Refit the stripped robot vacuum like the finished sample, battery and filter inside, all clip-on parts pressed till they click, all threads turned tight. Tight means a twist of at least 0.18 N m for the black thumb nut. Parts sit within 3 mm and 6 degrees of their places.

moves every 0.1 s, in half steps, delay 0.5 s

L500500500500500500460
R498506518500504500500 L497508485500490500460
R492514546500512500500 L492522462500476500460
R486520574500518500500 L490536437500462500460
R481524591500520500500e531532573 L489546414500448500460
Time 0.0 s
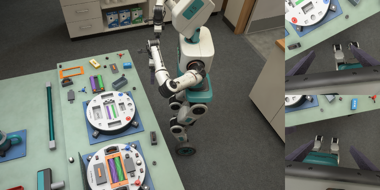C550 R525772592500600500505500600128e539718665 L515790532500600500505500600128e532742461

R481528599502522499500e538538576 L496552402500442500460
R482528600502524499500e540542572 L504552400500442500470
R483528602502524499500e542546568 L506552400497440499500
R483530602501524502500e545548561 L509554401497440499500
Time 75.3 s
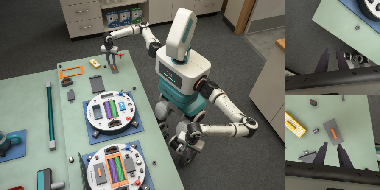C550 R433841623501600499597499474036e503777650 L558812398500600500415500553025e630762412

R467524581501510502500e465500490
R478530550501506502500
R487530520504504502500
R493518504
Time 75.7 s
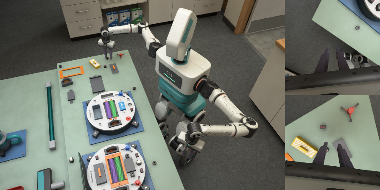C550 R426844642501600499594499467036e501777650 L558812398500600500415500553025e630762412

hold
hold
hold
R498516497500494500500
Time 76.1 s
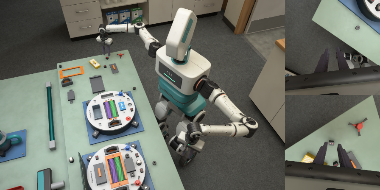C550 R420851657501600499592499460036e494777647 L558812398500600500415500553025e630762411

R498532494500490500500
R498532497500492500500
R499524498
R500512500
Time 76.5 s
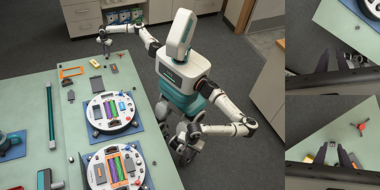C550 R420852657500600500592500460036e494777647 L558812398500600500415500553025e630762411

hold
R500500500
R500500500498500501464
hold
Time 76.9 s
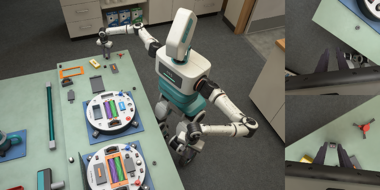C550 R420858657500600500594500465036e493777647 L558812398500600500415500553025e630762411

R500500500500500500500
hold
hold
hold
R500498500
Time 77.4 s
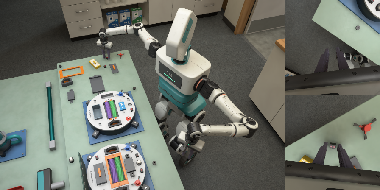C550 R419858657500600500594500465036e493777647 L558812398500600500415500553025e630762411

R500482500
R500464500
R502448499e507500503
R500442500
R500452500
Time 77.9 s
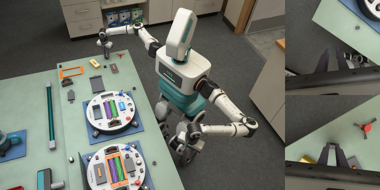C550 R419858657500600500594500465021e493777647 L558812398500600500415500553025e630762411

R500468500
R500484500
hold
hold
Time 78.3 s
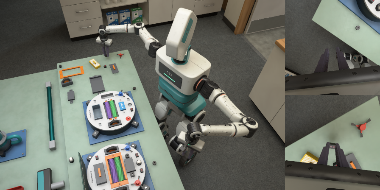C550 R420848657500600500594500465021e494776647 L558812398500600500415500553025e630762411

R510496472500506500500
R522492442500512500500e527506509
R532488421500516500500e530508509
R535486408499518498500e526506507
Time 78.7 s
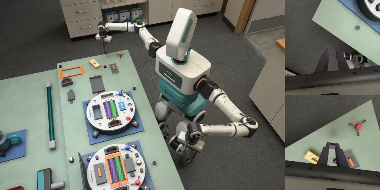C550 R420843657500600500594500465021e494775648 L558812398500600500415500553025e630762411

R537484404499518498500e519508504
R536484402497520499500
R538486401497520499500
R539486403499520498500e497502499
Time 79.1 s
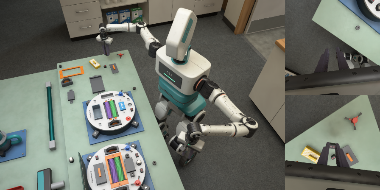C550 R424842646499600501591501458021e499776649 L558812398500600500415500553025e630762411

R539486403499520498500e492504498
R536484402497520499500e482502495
R536484402497520499500e474496493
R538486401499518498500e462494489
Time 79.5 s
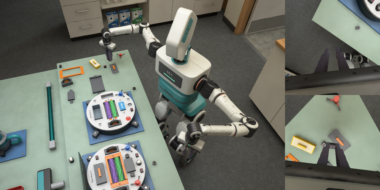C550 R432838624499600501584501445021e503777650 L558812398500600500415500553025e630761411

R538486401499518498500e451492484
R535484403497520499500e445492478
R532484403497520499500
R528484400499520498500
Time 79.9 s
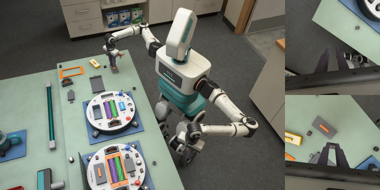C550 R441835603499600501574501433021e499777649 L558812398500600500415500553025e630762411

R521486398499520498500
R514486397497520499500
R517486398497520499500
R524486398497520499500
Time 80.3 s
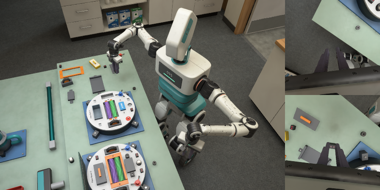C550 R448832584499600501565501424021e491776646 L558812398500600500415500553025e630762411

R534486402500520500500
R541490406500518500500e435468411
R548496409497518499500
R553504413497520499500
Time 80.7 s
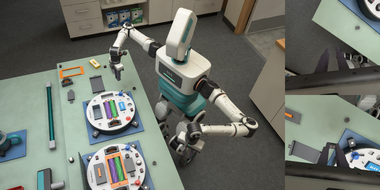C550 R453828558500600500552500414021e467768631 L558812398500600500415500553025e630762411

R554518422499518498500
R545530434499516498500
R528534458497510499500
R511532483497504499500e496504479
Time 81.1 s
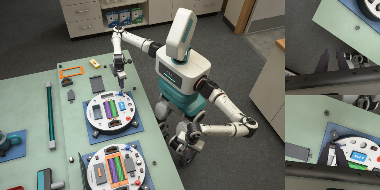C550 R462826537500600501539501408021e452762611 L558812398500600500415500553025e630762411

R501520497
hold
hold
hold
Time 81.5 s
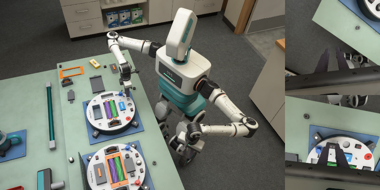C550 R471831523500600501529501404021e446761595 L558812398500600500415500553025e630762411

R500506500
R499512498
R497516499
R498516501
R500516500
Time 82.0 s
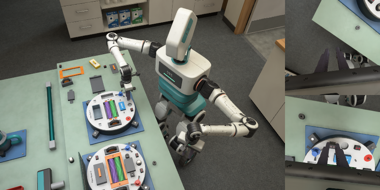C550 R472834522500600500528500404021e446761593 L558812398500600500415500553025e630762411

R500514500
R500512500
hold
hold
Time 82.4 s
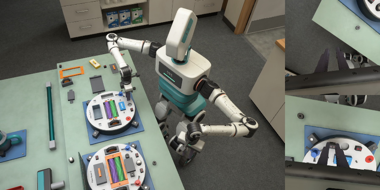C550 R471837522500600500528500404021e445763593 L558812398500600500415500553025e630762411

R500512500
R500520500
R500528500
R498534501
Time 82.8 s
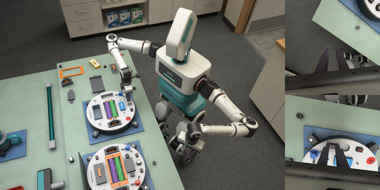C550 R472839522500600500528500404021e445763592 L558812398500600500415500553025e630762412

hold
hold
R499518498
R499506498
R499500498500500500500
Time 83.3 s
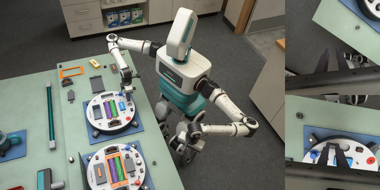C550 R472839522500600500528500404021e445764592 L558812399500600500415500553025e630762412

R499496498
hold
hold
hold
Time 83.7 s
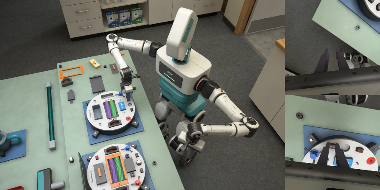C550 R472839522500600500528500404021e445764592 L558812399500600500415500553025e630762411

R499498498500500500510
R499500498500500500507
hold
hold
hold
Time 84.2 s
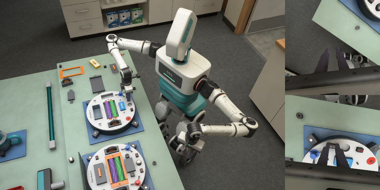C550 R472839522500600500528500404021e445764592 L558812398500600500415500553025e630762411

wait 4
R499496503
R497470507
R491446515500500500503
R472450545
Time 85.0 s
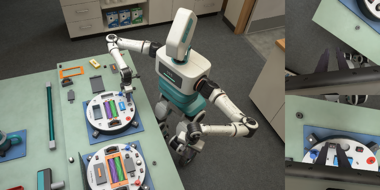C550 R471839522500600500528500404028e445764592 L558812398500600500415500553025e630762411

R453468574502498499500
R444486589502496499500
R443496592
R453506596501498502500
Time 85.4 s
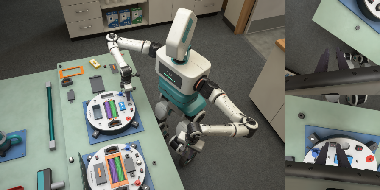C550 R470833524500600500528500404028e446762595 L558812398500600500415500553025e630762411

R458514600501498502500
R461518602
R461520602502496499500
R458522597e574522554
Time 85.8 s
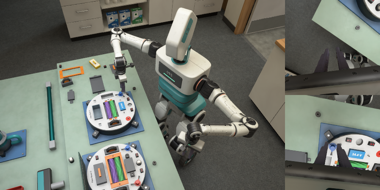C550 R459828542500600500530500404031e456765617 L558812398500600500415500553025e630762412

R454522594501496502500e566526543
R452522594
R453522596501498502500
R453520596503496501500
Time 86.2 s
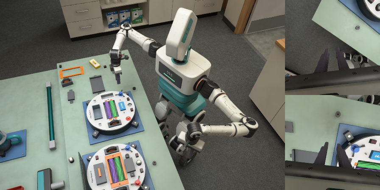C550 R451831562500600499531499405031e468769632 L558812398500600500415500553025e630762412

R453520596
R450522595501498502500e527504511
R450520595501496502500e520506508
R453520596e509504503
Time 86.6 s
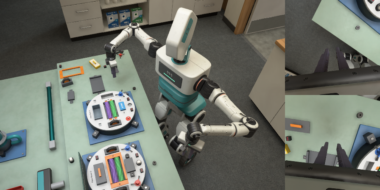C550 R439837586500600499533499406031e487774644 L558812398500600500415500553025e630762412

R452522594501498502500e500500500
R454526587501498502500e493500497
R461528576501496502500e487502494
R474530548
